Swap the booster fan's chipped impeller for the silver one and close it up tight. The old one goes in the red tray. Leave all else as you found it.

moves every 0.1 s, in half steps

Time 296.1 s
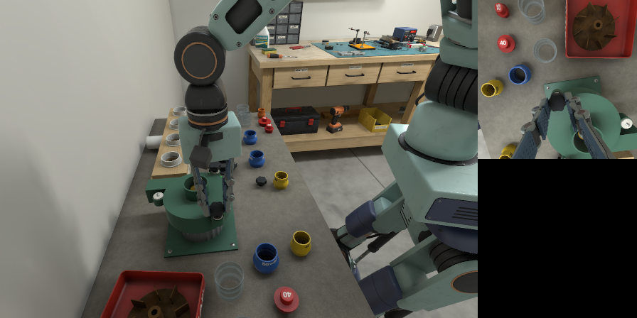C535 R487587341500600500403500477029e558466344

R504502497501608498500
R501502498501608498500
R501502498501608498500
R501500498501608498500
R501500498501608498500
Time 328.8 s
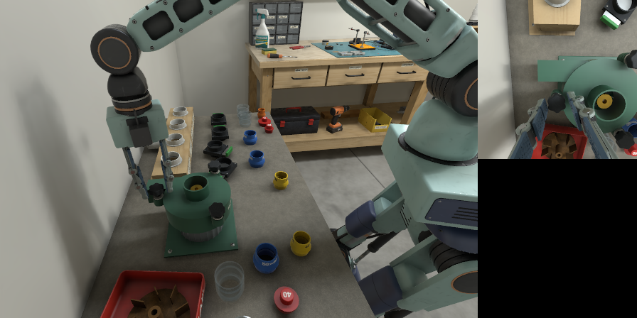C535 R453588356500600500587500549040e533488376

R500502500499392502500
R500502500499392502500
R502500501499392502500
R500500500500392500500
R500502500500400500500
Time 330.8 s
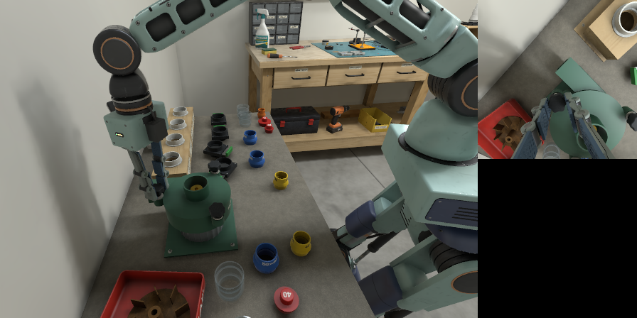C535 R453588356500600500548500588028e532490380

R500500500501608498500
R500500500501608498500
R502500501501608498500
R502500501501608498500
R502500501501608498500
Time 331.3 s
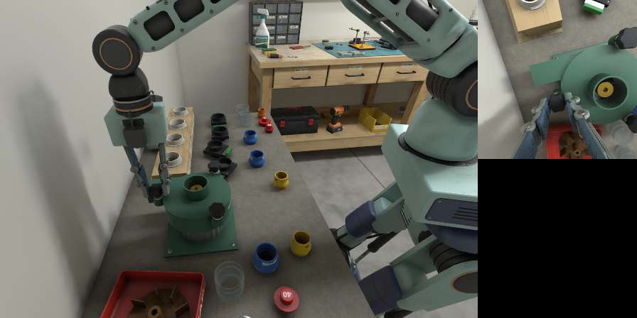C535 R452588356499600500600501505028e533487373

R504500502502610496500
R504500502500608496500
R504500502500606496500
R504500502500608496500
R505500503500610496500
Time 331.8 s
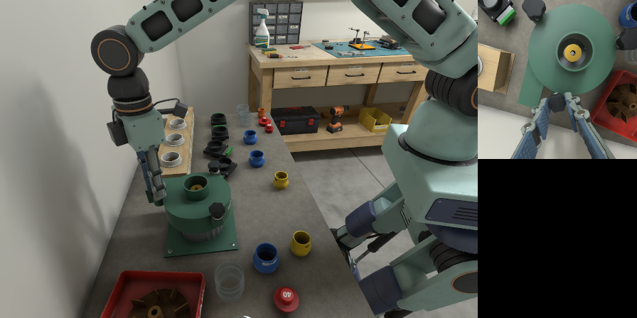C535 R452588356498600501556501417028e534486366

R506500501498608495500
R506500501497608496500e499504470
R506500501497608496500
R507500499497608496500
R507500499497608496500
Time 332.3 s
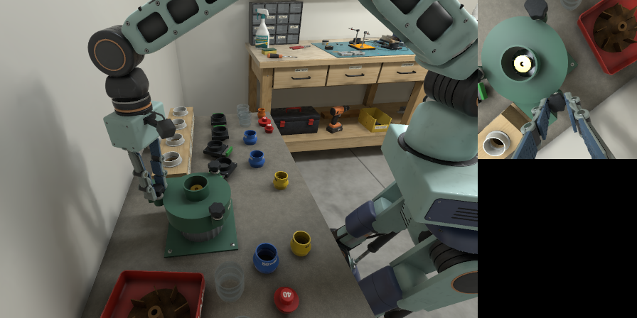C535 R452588356499600501457501410028e535486358

R505500498497608496500
R505500498496608498500
R505500498498608499500
R505500498498606499500
R504500496498608499500
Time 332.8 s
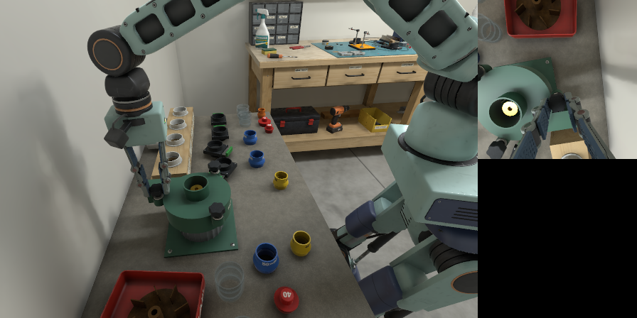C535 R452588357500600500401500489028e535488352

R504500496500608500500
R504500497501608498500
R502500496499608497500
R502500496499606497500
R502500496499606497500
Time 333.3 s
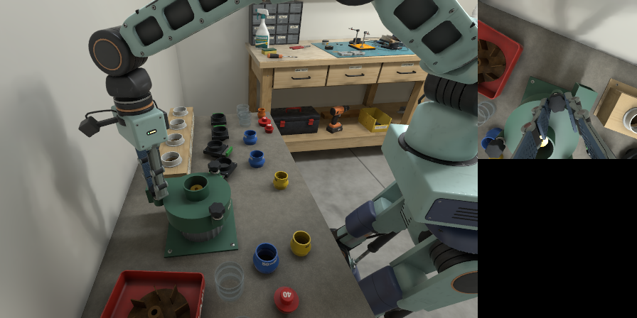C535 R453588356499600500439499579028e535490345

R501500498499608497500
R501500498499608497500
R501498498499584497500
R500498500498540499500
hold
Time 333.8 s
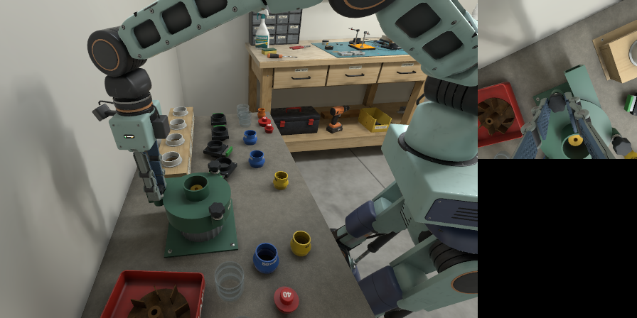C535 R453588356500600501504499600028e535492341

hold
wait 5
R500496500498500499511
hold
hold
hold
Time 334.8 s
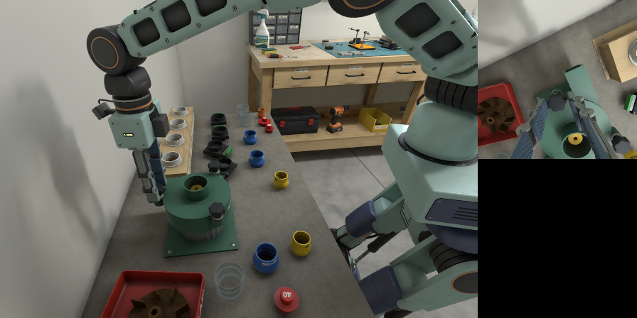C535 R453587356500600500504500600040e535492341

R500502500500476500500
R500502500500432500500
R500500500499402502500
R500500500499392502500
R502500501500390500500e498492517
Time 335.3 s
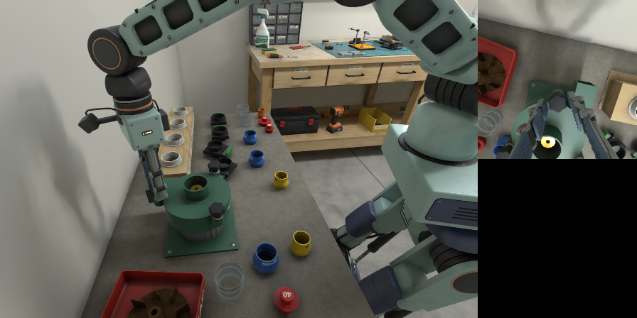C535 R453587356500600500435500576040e535490345

R500500500500392500500
R500500500499392502500
R500500500499392502500
R500500500500392500500
R500500500500392500500
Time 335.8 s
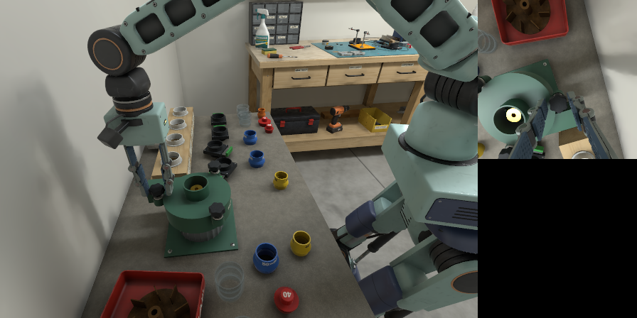C535 R453588356500600500401500483040e535488351

R500500500499392502500
R500500500499392502500
R500500500500392500500
R500500500500392500500
R500500500500392500500
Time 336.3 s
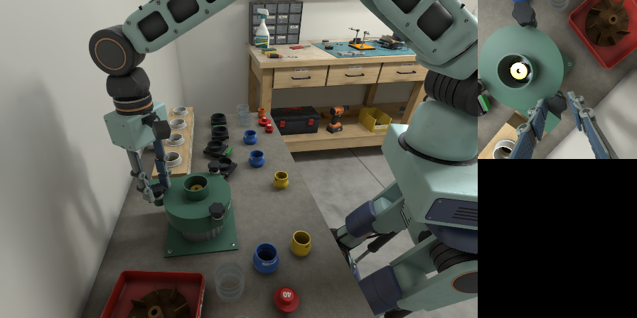C535 R453588356500600500464500407040e535486358

R500500500500394500500
R500500500498394499500
R500500500498392499500
R500500500499392502500
R500500500499392502500
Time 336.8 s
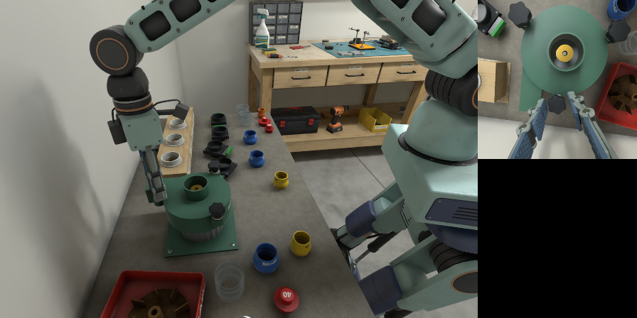C535 R453588356500600500561500420040e534486365

R500500500499392502500
R500500500500394500500
R500500500500394500500
R500500500499392502500
R500500500499392502500
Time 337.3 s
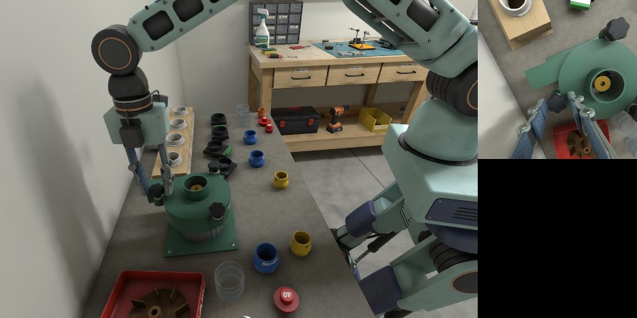C535 R453588356500600500600500510040e533487372

R500500500500392500500
R500502500500392500500
R500500500499392502500
R500500500499392502500
R500500500500392500500
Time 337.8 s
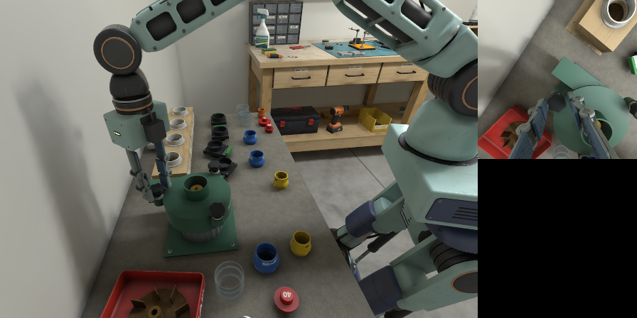C535 R453588356500600500543500590040e533489379

R500502500500394500500
R500500500499392502500
R500500500497416501500
R500500500500460500500
R500500500
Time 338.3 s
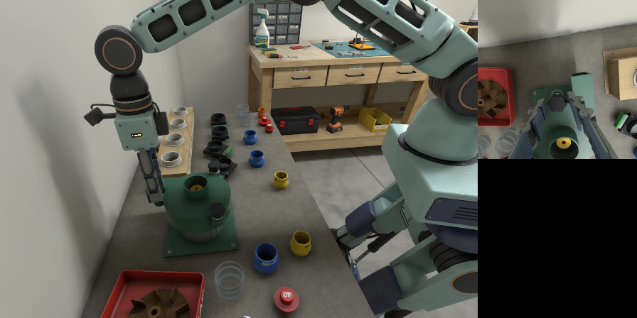C535 R453588356500600500476500597040e532492384

R500500500500500500500
hold
R500500500
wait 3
R501500498
hold
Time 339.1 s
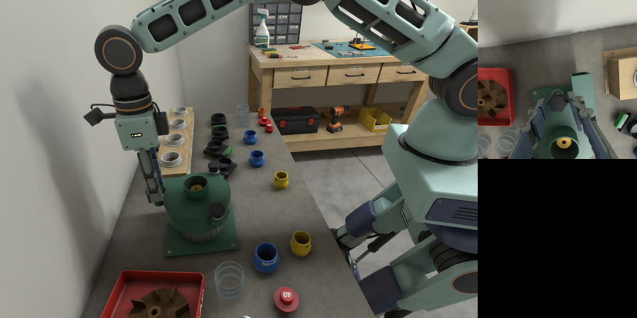C535 R453588356500600500476500597040e532492384

hold
hold
R500502500500500500460
hold
hold
R501500498
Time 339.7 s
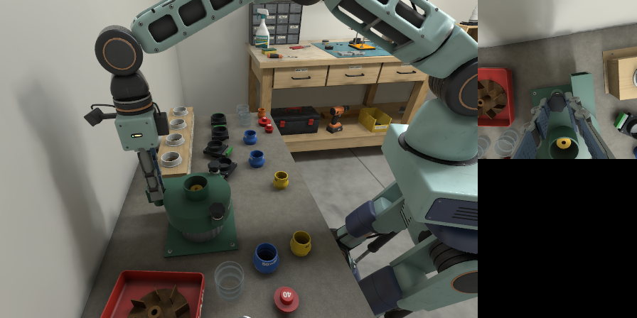C535 R453588356500600500476500597029e532492384

hold
hold
R501500498500524500500
R501500498500568500500
R501500498501598498500
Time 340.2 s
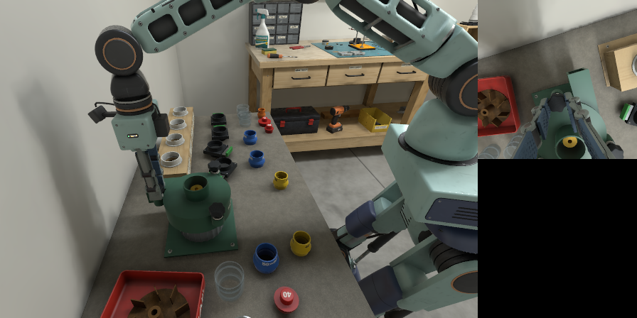C535 R453588356500600500499500600028e532491382

R501500498499606497500
R501500498499608497500
R501500498501608498500
R503500499501608498500
R502500501501608498500
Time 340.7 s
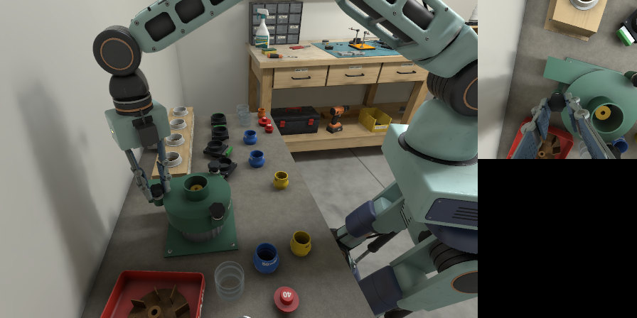C535 R452588356500600500585501553028e533488376

R502500501501608498500
R502500501501610498500
R504500502502608496500
R504500502500608496500
R504500500500608496500
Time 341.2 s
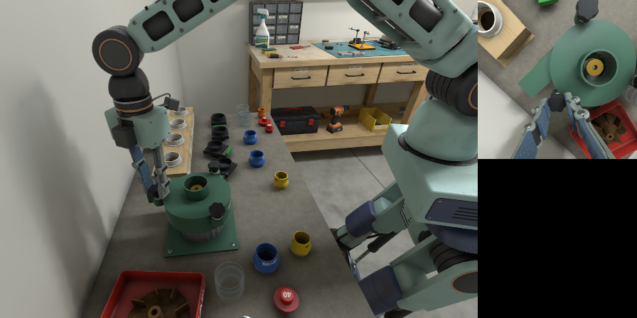C535 R452588356499600500589501455028e534486369

R504500500500608496500
R506500501500608496500
R506500501498608495500
R506500501498608495500
R507500499497608496500e499504470
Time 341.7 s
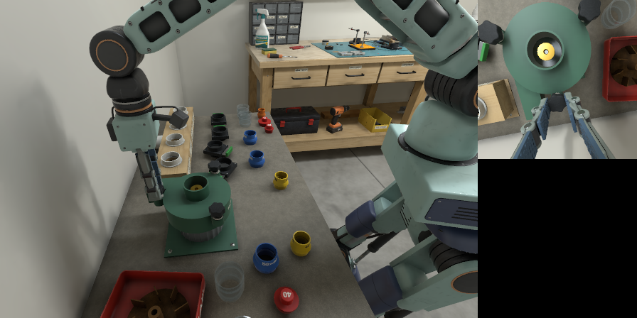C535 R452588356499600501508501400028e534486362

R507500499497608496500
R507500499497608496500
R508500497496608498500
R506500496496606498500
R506500496498606499500
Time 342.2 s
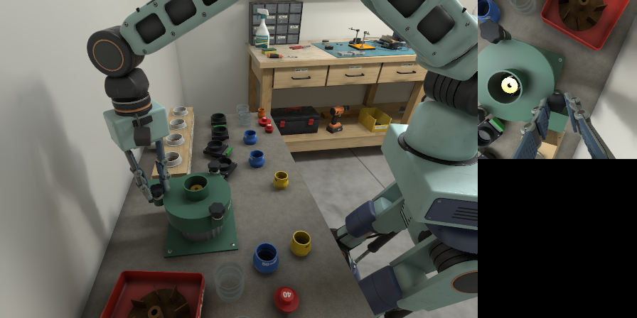C535 R452588357500600501419500442028e535487354

R506500496498608499500
R506500496498608499500
R504500496498608499500
R504500496499608497500
R504500496499608497500
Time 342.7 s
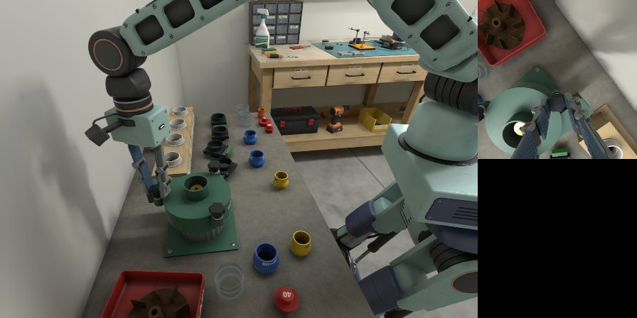C535 R452588357499600500408499539028e535489348

R503500495499608497500
R502500496499608497500
R502500496499608497500
R502500496499608497500
R501500498499582497500
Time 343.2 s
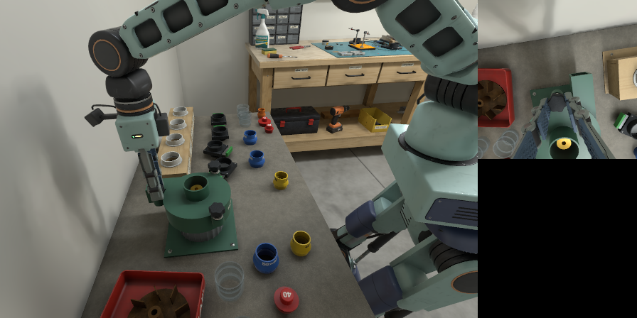C535 R453588356499600501486499599028e536491341

R501500498499538497500
R501500498498510499500
hold
hold
R501500498498500499511
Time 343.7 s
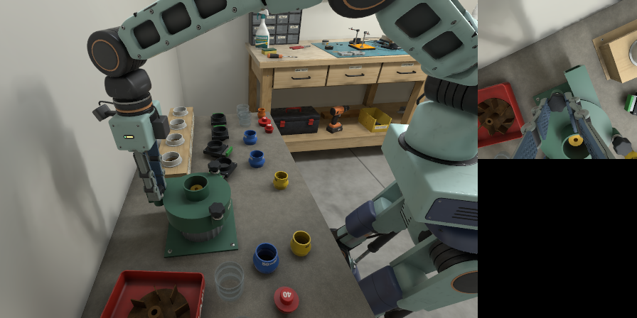C535 R453588356500600501504499600028e535492341

hold
hold
hold
R501500503500474500500
R499500502500432500500
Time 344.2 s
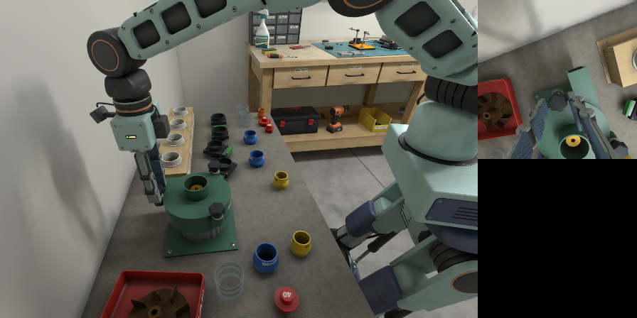C535 R453588356500600500489500599040e535492341

R499498502499402502500
R500498500499392502500e501488516
R500500500499394502500
R500502500500394500500
R500500500500390500500
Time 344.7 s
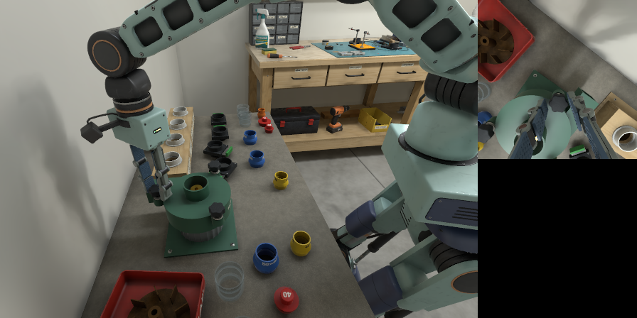C535 R453588356500600500415500552040e535489347

R500498500499392502500
R500500500499392502500
R500500500500392500500
R500500500500392500500
R500500500499392502500
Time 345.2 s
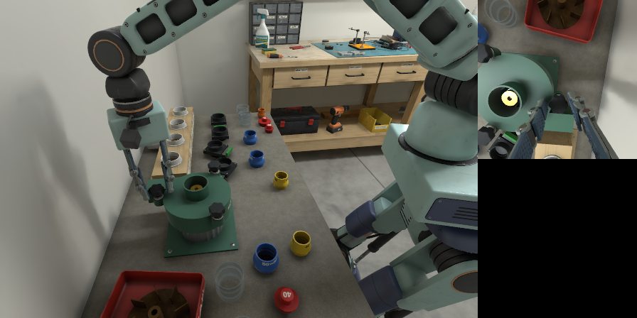C535 R453588356500600500416500446040e535487353

R500500500497392501500
R500500500500392500500
R500500500500392500500
R500500500500392500500
R499500502499394502500
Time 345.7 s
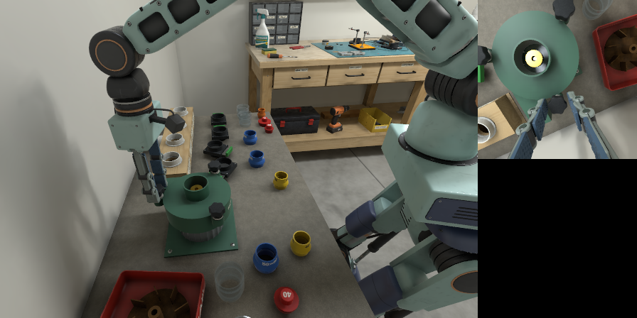C535 R453588356500600500503500400040e534486361

R500500500499392502500
R501498498500392500500
R500500500500392500500
R500500500500392500500
R500500500500394500500
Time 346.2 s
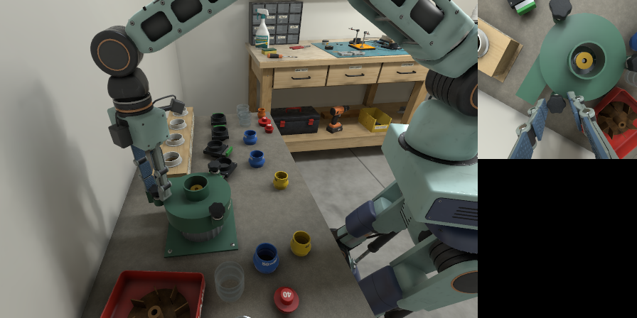C535 R453588356500600500587500451040e534486368

R500500500499392502500
R500502500497392501500
R500500500500394500500
R500500500500392500500
R500500500499392502500
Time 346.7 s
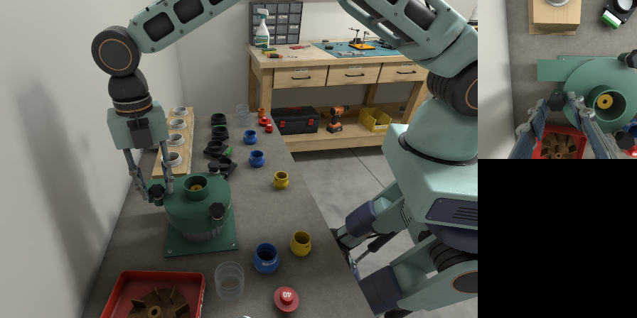C535 R453588356500600500587500549040e533488375

R499500502499392502500
R500500500500394500500
R501502498500392500500
R500502500499392502500
R502500501499392502500
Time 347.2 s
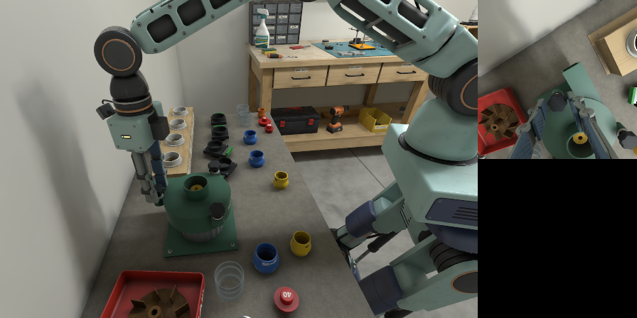C535 R453588356500600500504500600040e532490381

R500500500500416500500
R500500500500460500500
hold
hold
hold
hold
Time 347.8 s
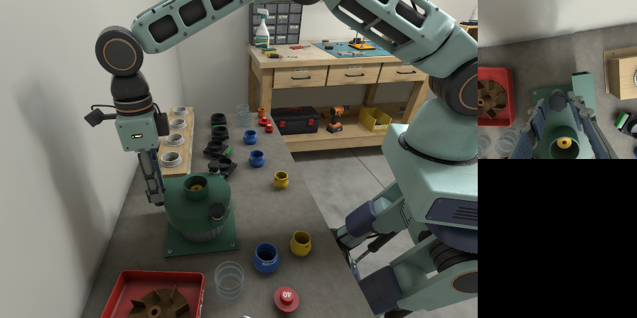C535 R453588356500600500476500597040e532492384

hold
R499500502
hold
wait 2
R500502500500500500460
hold
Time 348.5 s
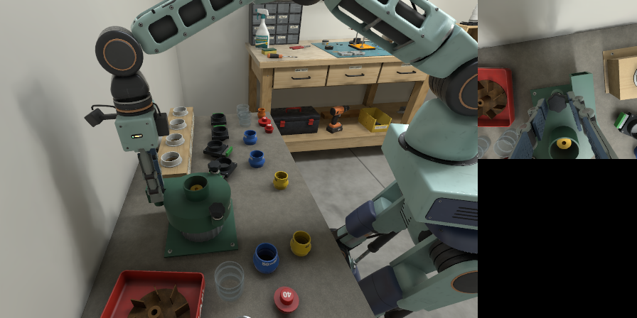C535 R453589356500600500476500597036e532492384

R500500500
hold
hold
hold
R500498500500524500500
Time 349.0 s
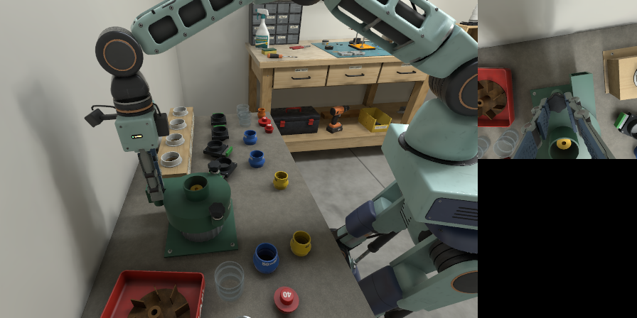C535 R453589356500600500479500598028e532492384

R500500500500566500500
R500500500500596500500
R500500500499608497500
R500500500499610497500
R500500500501606498500
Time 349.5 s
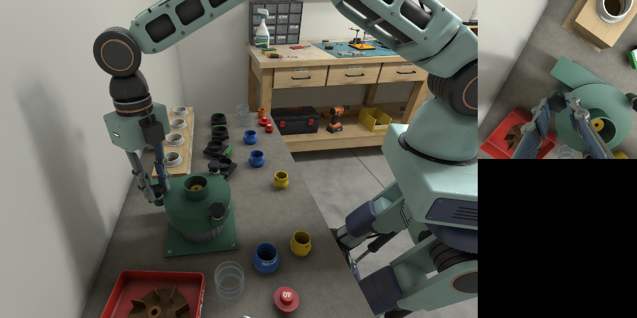C535 R453589356500600500565500576028e532489379

R500500500501608498500
R501500503501608498500
R501500503501608498500
R501500503502608496500
R503500504502608496500
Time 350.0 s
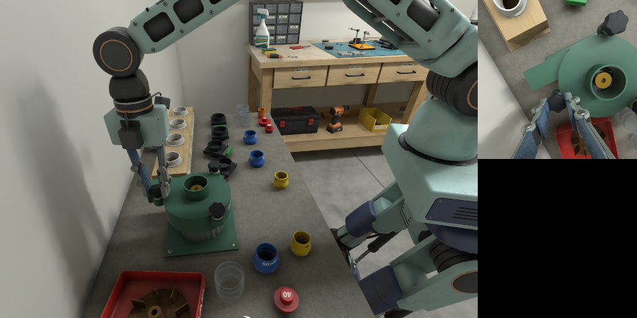C535 R452588356499600499600501494028e533487372

R504500502502608496500
R504500502500610496500
R505500503500610496500
R505500503500606496500
R505500503498608495500
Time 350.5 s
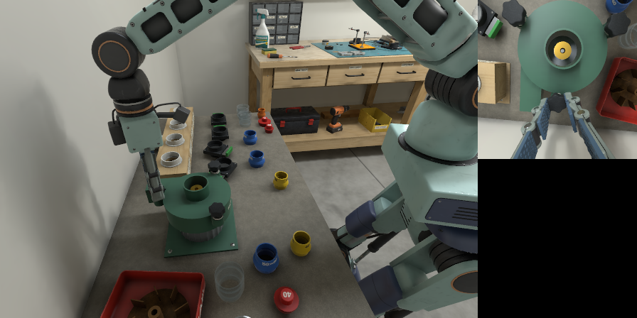C535 R452588356498600501538501408028e534485365

R506500501498608495500
R506500501498608495500e499508470
R506500501497608496500
R507500499497608496500
R507500499496608498500
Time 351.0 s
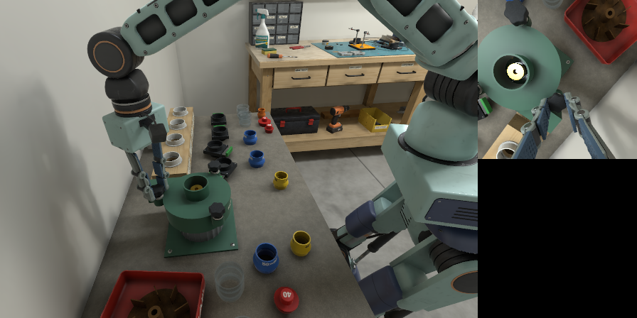C535 R452588356500600501440501420028e534487357

R505500498498608499500
R505500498498606499500
R505500498498608499500
R504500497498608499500
R504500497498608499500
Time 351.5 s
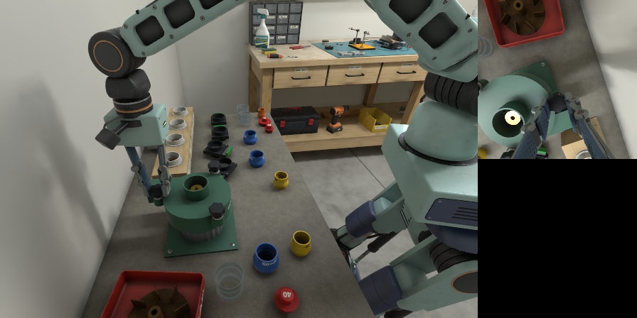C535 R452588357500600500400500509028e535488351

R504500497501608498500
R502500496501608498500
R502500496501608498500
R501500498499608497500
R501500498499610497500
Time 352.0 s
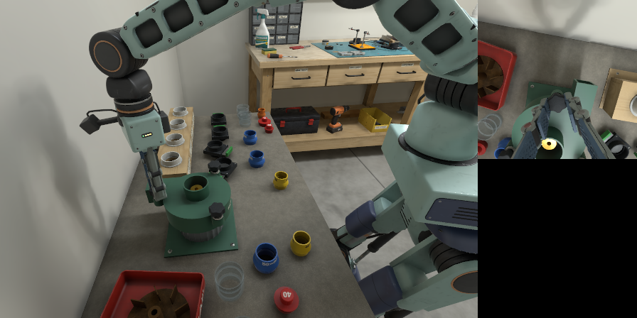C535 R453588356499600500455499589028e535490344

R501500498499612497500
R500500500499588497500
R500500500500544500500
hold
hold
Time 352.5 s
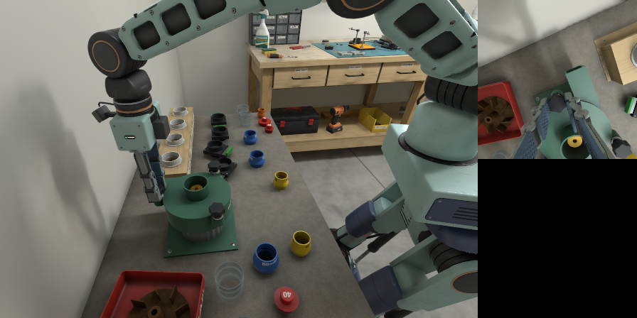C535 R453588356500600500501500600028e535492341

R500500500500506500515
hold
hold
hold
R500496500
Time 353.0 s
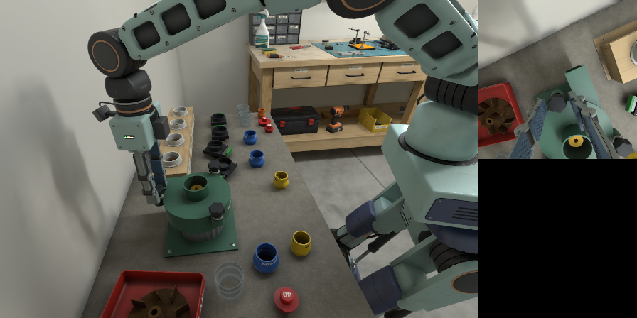C535 R453588356500600500503500600044e535493341

R500476500
R504452502500494500500
R521434502500462500500e527458500
R543426504500426500540
R562430506500406500540
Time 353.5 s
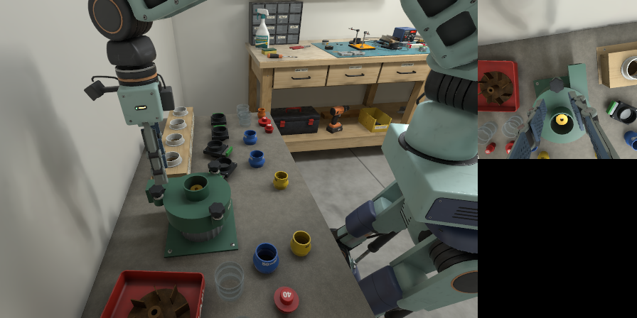C535 R459573357500600500467500594048e541483342

R574438508500398500540
R580444506500396500540
R582446505500394500531
R581448507501394498500
R579450508501394498500
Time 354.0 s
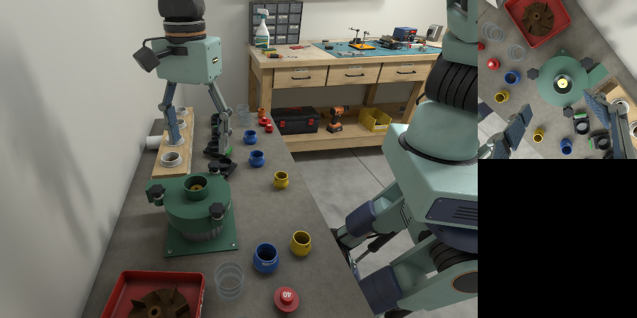C535 R481558359499600500403499524096e562462350

R564460507501398498500
R549470504501404498500
R526486502501440498500
R508496502
R499500502499498497500
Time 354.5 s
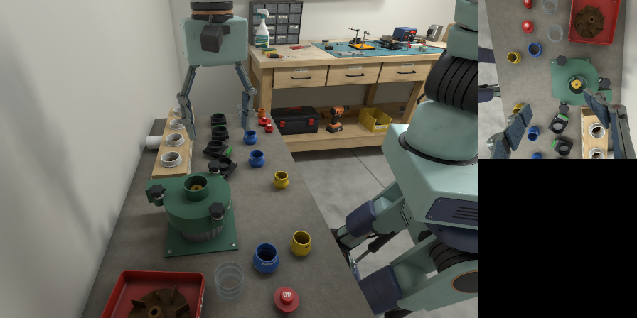C535 R490553360499600500405499468096e573454356

hold
hold
hold
hold
hold
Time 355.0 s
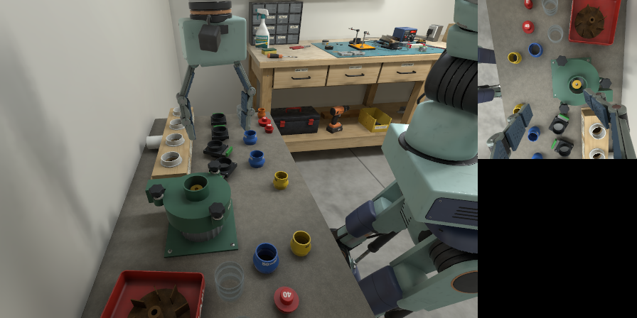C535 R489553360500600500405500468096e572455356

hold
hold
hold
hold
hold
